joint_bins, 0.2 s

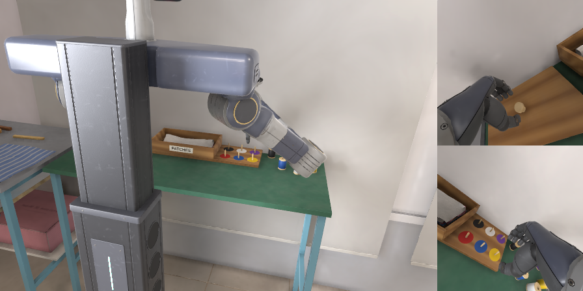R joints 48 55 -76 97 25 -68 41, 588 -188 143, 17 0 -98, 98 2 17, 56, tips 15 12 124, 21 82 125, 4 82 126, -13 82 122, -28 85 109. L joints 24 48 9 55 11 -67 -28, 642 445 82, 4 0 -100, -99 -10 -4, 48, tips 15 -15 124, 21 -78 126, 4 -79 125, -12 -79 122, -28 -81 109. Torso joints 597. Base. Camera -645 -347 631, 89 21 -40, 24 -97 4

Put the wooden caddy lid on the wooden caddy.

128 128 128 128 128 128 128 148 128 128 128 128 128 128 128 128 128 128 128 128 128 128 128 128 129 127 124 127 131 128 109 128 126 128 128 129 128 128 128 128 128 130 128 128 130 128 128 128 128 128
